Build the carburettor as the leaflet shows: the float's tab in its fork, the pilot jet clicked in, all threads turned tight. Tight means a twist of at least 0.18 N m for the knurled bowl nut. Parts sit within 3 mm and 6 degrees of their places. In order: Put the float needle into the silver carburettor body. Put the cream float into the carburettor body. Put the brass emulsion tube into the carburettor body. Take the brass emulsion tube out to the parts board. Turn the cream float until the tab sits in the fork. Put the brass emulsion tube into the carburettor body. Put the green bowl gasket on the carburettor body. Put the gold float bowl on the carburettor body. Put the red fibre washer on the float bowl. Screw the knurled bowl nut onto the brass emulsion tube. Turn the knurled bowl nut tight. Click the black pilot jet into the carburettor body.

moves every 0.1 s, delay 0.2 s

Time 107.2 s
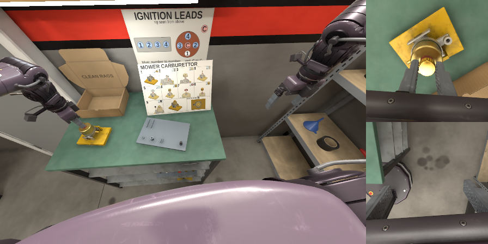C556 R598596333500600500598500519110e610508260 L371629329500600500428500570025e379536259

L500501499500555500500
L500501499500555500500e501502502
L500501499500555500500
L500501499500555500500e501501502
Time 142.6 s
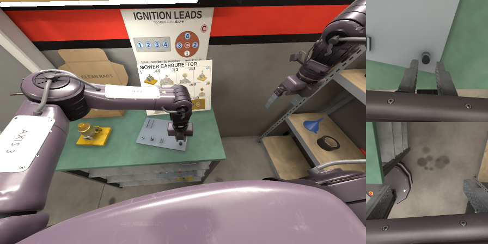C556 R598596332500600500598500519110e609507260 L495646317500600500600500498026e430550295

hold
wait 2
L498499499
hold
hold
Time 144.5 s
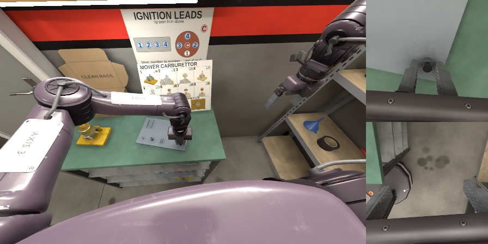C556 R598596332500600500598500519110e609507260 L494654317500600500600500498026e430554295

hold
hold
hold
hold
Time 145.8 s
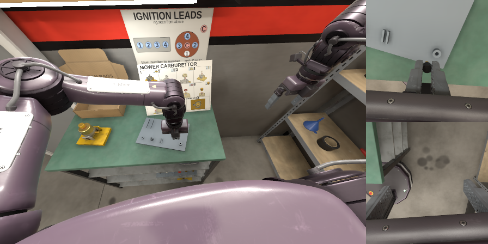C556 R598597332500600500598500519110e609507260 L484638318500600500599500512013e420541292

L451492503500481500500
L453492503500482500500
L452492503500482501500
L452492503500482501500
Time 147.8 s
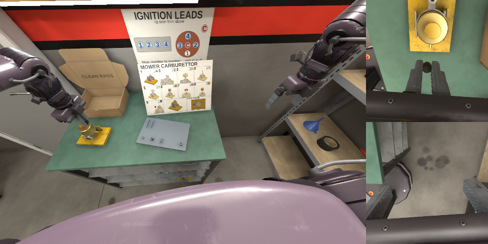C556 R598596333500600500598500519110e610508260 L381622327500600500507500600013e377535255

L460512503500499501500
L475525501
L488531499
L497529499
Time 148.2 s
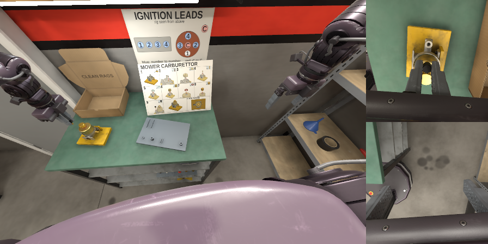C556 R598596332500600500598500519110e610507260 L361625329500600499502501600013e379536258

L501522499
L501515499
L501507498
hold
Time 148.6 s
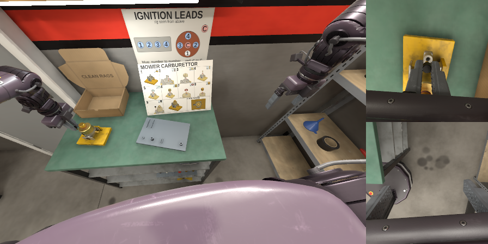C556 R598596332500600500598500519110e610507260 L359637329500600500502500600013e379542261

hold
L500499499
hold
hold
L501500499
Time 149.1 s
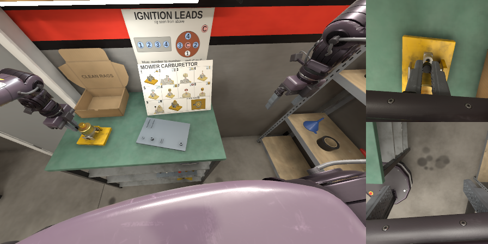C556 R598596332500600500598500519110e610507260 L359638329500600500502500600013e379543261

L501501500
L501503500
L501505500
L501508500
L501510500
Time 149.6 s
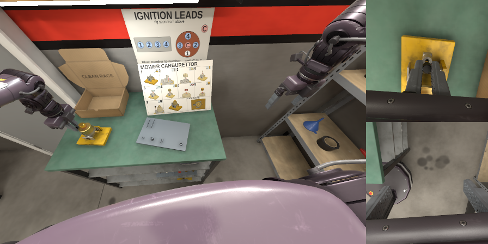C556 R598596332500600500598500519110e610507260 L359639329500600500502500600013e379544262

L500510499
L500508499
L500508499
L500511499
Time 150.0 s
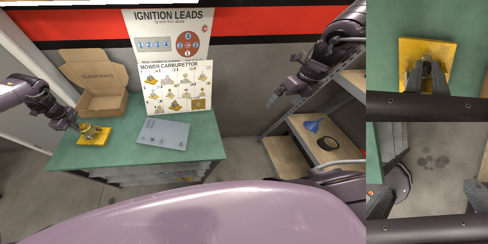C556 R598596332500600500598500519110e610507260 L360643330500600500502500600013e380546263

hold
hold
L500507499e500508501
L500503499e498506499
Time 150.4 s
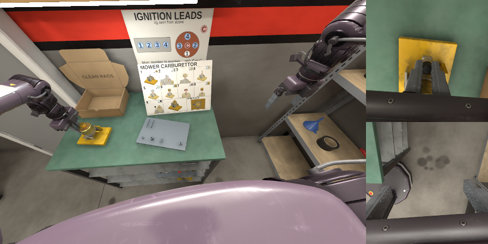C555 R598596333500600500598500519110e609508261 L359644331499600500502500600013e379547264

L500500499e500503500
L500497499
hold
hold
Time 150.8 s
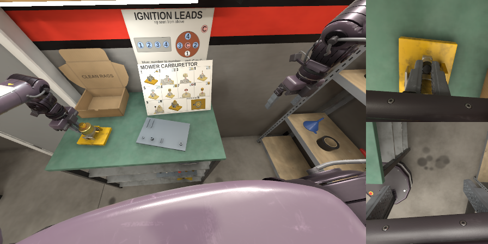C556 R598596333500600500598500519110e610507261 L360644330500600499502501600013e379548263

L500497499501500500510
L500497500500500500509
hold
hold
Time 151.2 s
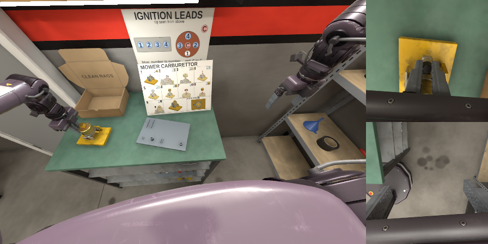C556 R598596332500600500598500519110e610507260 L360644329500600500502500600013e379548262

hold
hold
hold
hold
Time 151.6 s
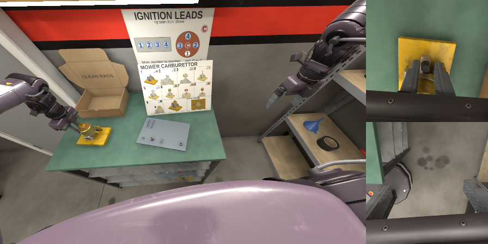C556 R598596332500600500598500519110e610507260 L359643330500600500502500600022e379548262

L501499498
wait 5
L501499498
hold
hold
L500491498
L501482498
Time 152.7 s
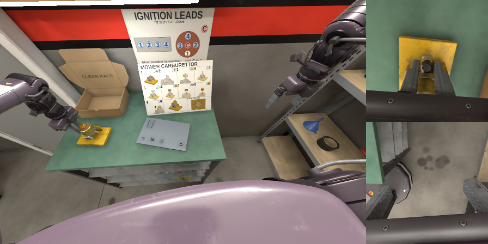C556 R598596332500600500598500519110e610508260 L360643329500600499502501600022e379547262

L501471496
L502464491500500500529
L505466478
L508473466
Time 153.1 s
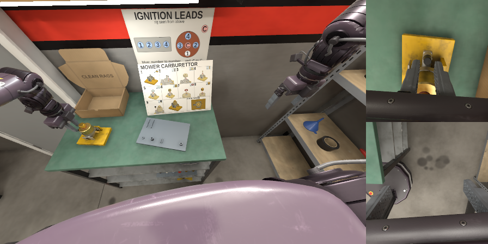C556 R598596332500600500598500519110e610508260 L360636329500600500502500600022e378544260

L508479462
L508483464
L507486470e493496473
L506489476e496493478
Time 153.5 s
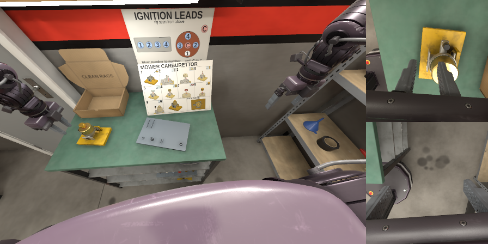C556 R598596332500600500598500519110e610508260 L363623317500600500502500600039e372540245

L504492483e498494486
L503495488e500493493
L502497493
hold
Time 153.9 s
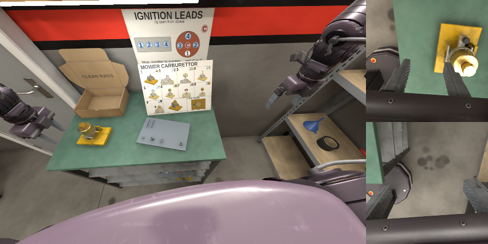C556 R598596333500600500598500519110e610507260 L365618307500600500502500600051e369539234

hold
hold
hold
hold
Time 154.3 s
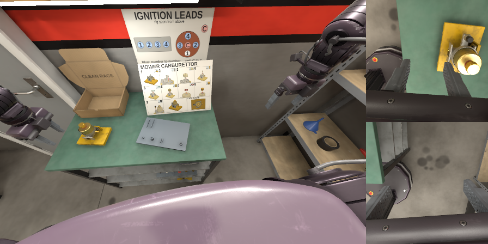C556 R598596333500600500598500519110e610507260 L366617305500600500502500600051e369537233

hold
hold
hold
hold
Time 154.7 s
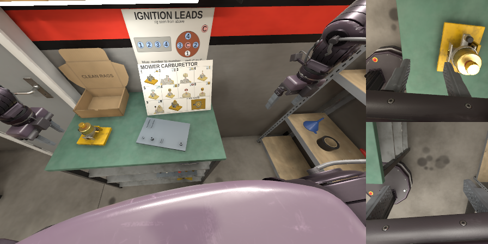C556 R598596333500600500598500519110e610507260 L366617305500600500502500600051e369537233

hold
